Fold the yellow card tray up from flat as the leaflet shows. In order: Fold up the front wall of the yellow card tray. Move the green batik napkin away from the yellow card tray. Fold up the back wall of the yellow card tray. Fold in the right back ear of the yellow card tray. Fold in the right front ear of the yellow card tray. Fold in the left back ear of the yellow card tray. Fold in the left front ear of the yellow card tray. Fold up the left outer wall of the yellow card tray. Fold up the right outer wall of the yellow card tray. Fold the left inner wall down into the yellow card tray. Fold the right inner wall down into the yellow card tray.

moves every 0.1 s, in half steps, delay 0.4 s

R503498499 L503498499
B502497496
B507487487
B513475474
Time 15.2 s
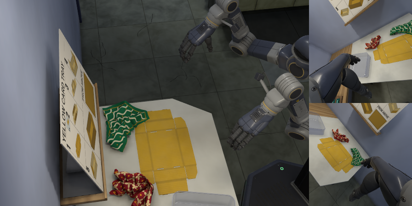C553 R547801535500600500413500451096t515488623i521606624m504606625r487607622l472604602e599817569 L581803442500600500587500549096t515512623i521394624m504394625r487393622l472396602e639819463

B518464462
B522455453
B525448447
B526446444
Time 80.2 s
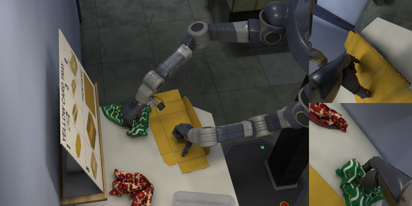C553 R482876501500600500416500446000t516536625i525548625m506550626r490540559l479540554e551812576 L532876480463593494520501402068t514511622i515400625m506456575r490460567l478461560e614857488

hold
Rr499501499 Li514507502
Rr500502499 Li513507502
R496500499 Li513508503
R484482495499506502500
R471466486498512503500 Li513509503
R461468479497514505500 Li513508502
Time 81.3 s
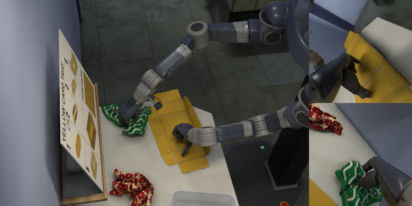C553 R477871499499600499413498451000t516536625i525548625m506550626r490543556l478541551e551811574 L532876480463593493520501402067t514511622i515400626m506456575r490460567l478461560e614857488

R458518466497514505500
R472528470497512505500
R482532476498510506500 Li514506502
R489522488499506504500 Li513506502
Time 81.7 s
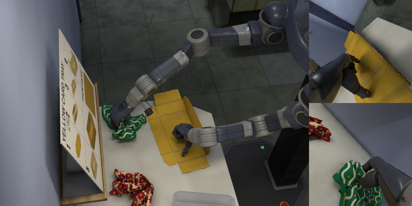C553 R467869493494600498408494462000t515536625i525548625m506550626r490543556l478541551e550809561 L532876480463593494520501402068t514511622i516399625m506456575r490460567l478461560e614857488

Li513507502
R497502501 Li513508503
hold
Li513509503
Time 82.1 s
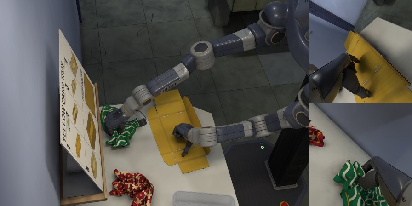C553 R462874487491600497405490469000t516536625i525547625m506548625r490543556l478541551e553810543 L532876480463593494520501402068t514511622i516399625m506456575r490460567l478461560e614857488

Li513508502
Li513507502
Li513506502
Li513506502
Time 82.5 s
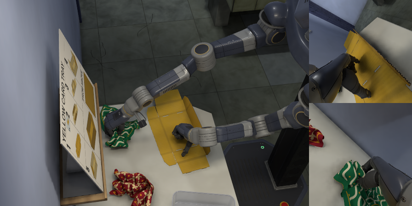C553 R462874487490599497405490470000t516536625i525547625m506548625r490543556l478541551e554811541 L532876480463593494520501402068t514511622i515400625m506456575r490460567l478461560e614857488

hold
Li513505502
Li513505501
hold
Li514503501
Li514501501
Li514500500
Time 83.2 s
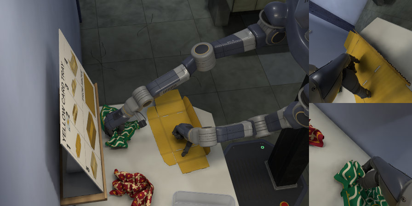C553 R462874487490599497405490470000t516536625i525547625m506548625r490543556l478541551e554811541 L532876480463593494520501402068t514511622i515399625m506456575r490460567l478461560e614857488

Li514499500
Li514498500
hold
Li514497499
Li514497499
Li514496499
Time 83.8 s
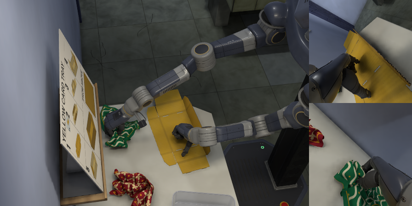C553 R462874487490599497405490470000t516536625i525547625m506548625r490543556l478541551e554811541 L532876480463593493520501402068t514511622i516400625m506456575r490460567l478461560e614857488

Li514495499
Li514494499
hold
Li514495498
Li514496499
